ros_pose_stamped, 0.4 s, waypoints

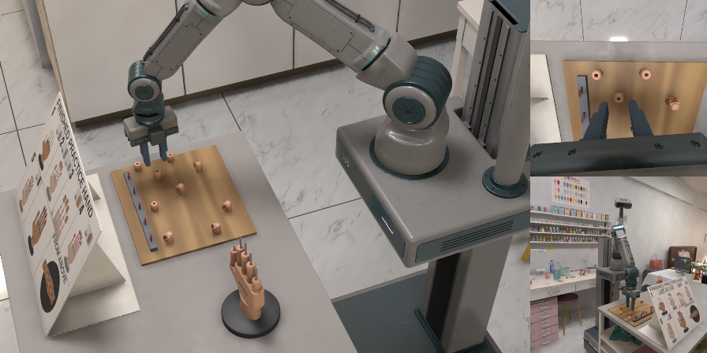R 535 -306 73, 1 0 -100, -100 -9 -1, 29. Base. Camera 796 1143 1470, -24 -66 -71, -93 35 -1
pose: {position: {x: 0.5348, y: -0.3058, z: 0.0729}, orientation: {x: -0.737, y: 0.676, z: -0.003, w: 0.003}}
gripper: {position: 0.0288}
base: {forward: 0.0000, left: 0.0000, turn_left: 0.000}

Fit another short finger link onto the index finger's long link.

pose: {position: {x: 0.5351, y: -0.3043, z: 0.0275}, orientation: {x: -0.737, y: 0.676, z: -0.003, w: 0.003}}
base: {forward: -0.0001, left: 0.0000, turn_left: 0.000}
